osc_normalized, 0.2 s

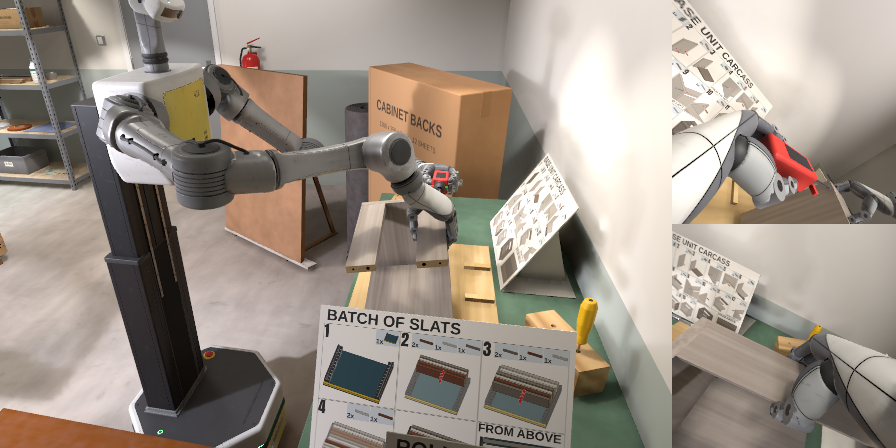R 791 -253 1007, -12 21 -97, 99 -1 -12, 30, tips 15 26 133, 26 77 133, 6 68 132, -11 74 130. L 810 70 1007, 0 -100 6, -100 0 0, 35, tips 15 -27 133, 25 -78 136, 6 -78 136, -11 -65 130. Base. Camera 798 -1183 1509, -20 87 -45, 98 21 -3

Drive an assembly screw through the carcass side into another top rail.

[0.018, 0.005, -0.005, 0.007, 0.015, 0.006, 0.70, 0.000, 0.000, -0.006, 0.000, 0.000, 0.000, 0.000, 0.000, 0.000, 0.000, 0.000, 0.000, 0.000, 0.137, -0.013, 0.095, 0.009, 0.021, 0.61, 0.000, 0.000, 0.000, 0.000, 0.000, 0.000, 0.000, 0.000, 0.000, 0.000, 0.011, -0.003, 0.000, 0.000, 0.000]
